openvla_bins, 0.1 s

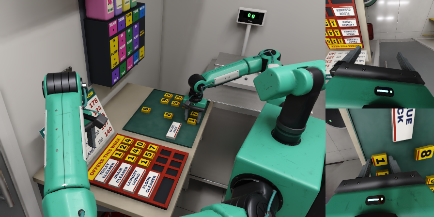R 152 54 1375, -5 83 56, -94 -23 25, 53. L -234 126 723, -5 83 56, -52 45 -72, 110. Camera 1730, 5 -83 -56

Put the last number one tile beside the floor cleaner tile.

128 128 128 128 128 128 122 128 128 128 128 128 128 255
